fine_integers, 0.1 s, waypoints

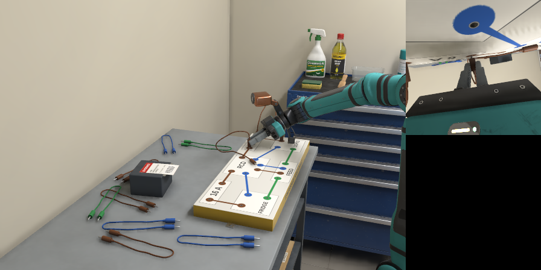R 485 -471 68, 86 15 -49, -17 98 0, 12. Base. Camera 721 1123 703, -3 -93 -35, -100 4 -1
48463,-47129,6833,-1841,20774,1006,1208,0,0,0

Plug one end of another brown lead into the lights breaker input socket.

48471,-47091,5129,-1784,20836,988,48,-16,15,0
